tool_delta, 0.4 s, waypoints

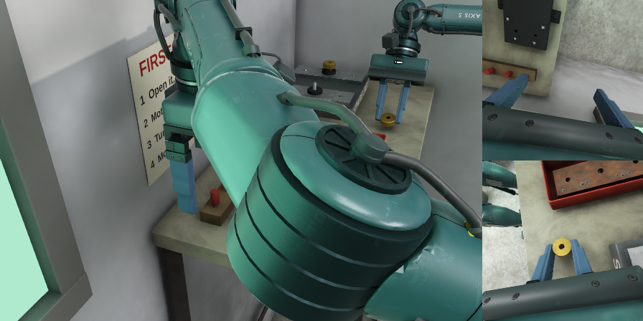R 290 438 853, -22 83 -51, -92 0 40, 28. L -46 318 473, 0 100 0, -41 0 -91, 110. Base. Camera 1317, -2 53 85, 100 3 0

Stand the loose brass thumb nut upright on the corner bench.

R493499506500527501473 L500500500 B500500500
